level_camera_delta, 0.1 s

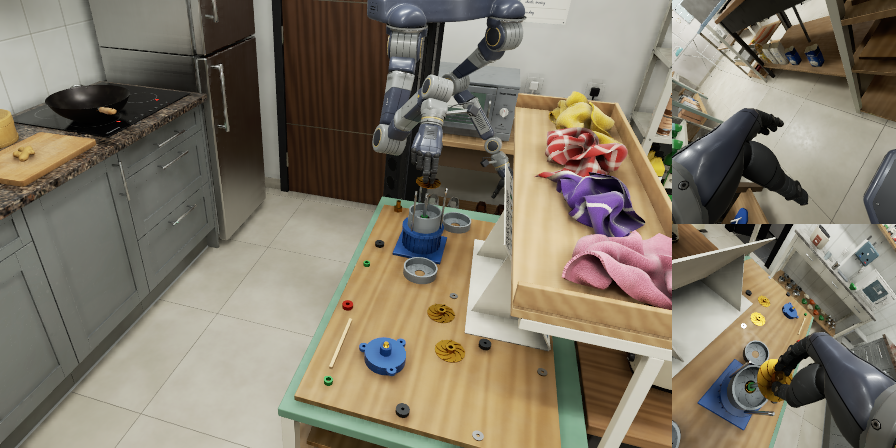R 267 604 1217, -1 100 1, -24 0 -97, 14, tips 15 31 125, 24 60 126, 7 61 126, -10 43 58, -22 41 52. L 721 986 1771, 0 100 0, -70 0 71, 96, tips 15 12 123, 21 -106 124, 4 -106 125, -13 -107 122, -28 -104 102. Base. Camera 1655, 1 53 85, 100 -2 0

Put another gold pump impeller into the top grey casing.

R499521500500500501486t501507498i499496499m499497498r500500500l501499500 L500500500500500500500 B500500500
